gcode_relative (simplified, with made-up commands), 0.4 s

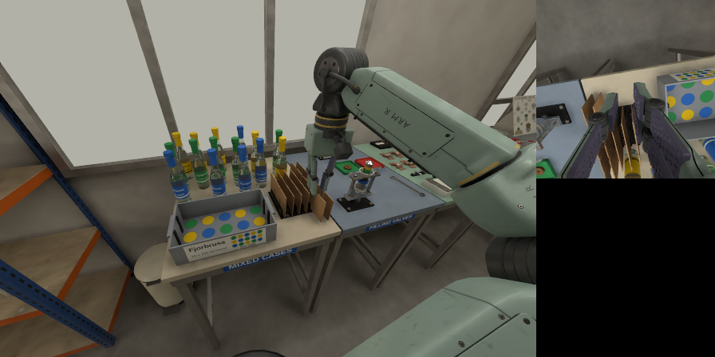R 590 -180 251, 0 0 -100, 0 100 0, 18. Base. Head -7 34. Camera 243 -11 518, 82 -10 -56, -12 -99 0

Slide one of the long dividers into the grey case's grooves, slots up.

M100 (base) 92.4 -67.9 4.9
